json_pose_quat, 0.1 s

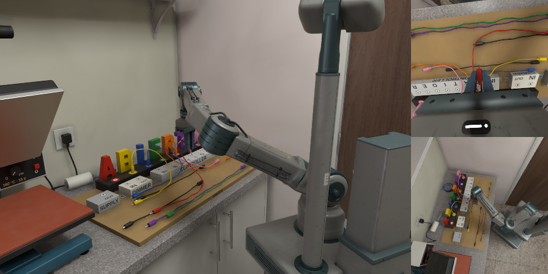R 496 294 167, 4 2 -100, -50 86 0, 12. Base. Camera -652 690 568, 89 -36 -29, -38 -92 -2
{"arm": {"position": [0.496, 0.294, 0.167], "rotation": [0.021, -0.261, 0.965, 0.004], "gripper": 0.012}, "base": [0.000, 0.000, 0.000]}

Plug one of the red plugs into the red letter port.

{"arm": {"position": [0.488, 0.347, 0.174], "rotation": [0.082, -0.192, 0.978, 0.014], "gripper": 0.000}}
